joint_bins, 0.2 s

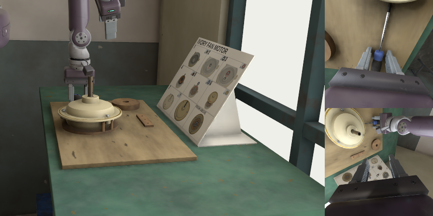R joints -2 2 43 105 72 44 -63, 407 -29 1127, 16 66 -73, -14 75 65, 55. L joints 1 37 58 83 0 3 89, 355 193 846, -1 0 -100, -100 0 1, 40. Torso joints 836. Base. Camera 199 -1208 1238, 29 92 -27, 96 -29 6

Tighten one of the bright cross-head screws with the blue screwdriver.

128 128 128 128 128 128 128 148 128 128 128 128 128 128 127 0 128 128 128 128
